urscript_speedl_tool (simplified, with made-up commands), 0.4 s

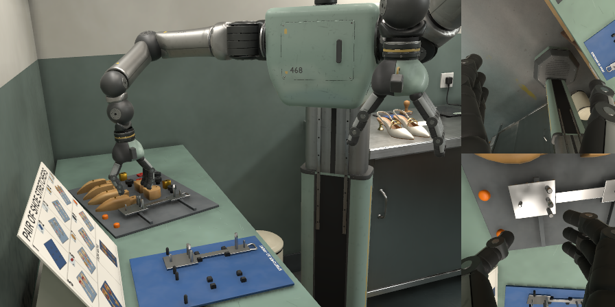R -314 473 1281, 5 100 2, 84 -6 55, 62, tips 0 -40 145, 23 38 147, 0 39 147, -23 39 147. L 287 222 782, 0 100 0, -89 0 45, 126, tips 0 76 145, 23 -74 147, 0 -74 147, -23 -74 147. Base. Camera 1429, -1 29 96, 100 4 0

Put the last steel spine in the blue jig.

right: speedl(in_tool([0.059, -0.002, 0.060, 0.02, 0.01, -0.05]), a=5)
right: rq_move(130)
right: set_thumb([0.000, 0.000, 0.000])
right: set_index([0.000, 0.000, 0.000])
right: set_middle([0.000, 0.000, 0.000])
right: set_ring([0.000, 0.000, 0.000])
left: speedl(in_tool([0.001, 0.000, 0.000, 0.00, 0.00, 0.00]), a=5)
left: rq_move(0)
left: set_thumb([0.000, 0.000, 0.000])
left: set_index([0.000, 0.000, 0.000])
left: set_middle([0.000, 0.000, 0.000])
left: set_ring([0.000, 0.000, 0.000])
set_base([0.000, 0.000, 0.000])
